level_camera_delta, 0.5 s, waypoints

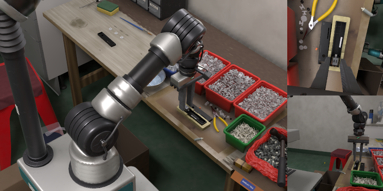R 146 1265 1330, 0 100 0, -78 0 -63, 26. Camera 1304, -1 67 74, 100 1 0

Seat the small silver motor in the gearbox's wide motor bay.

R500494500
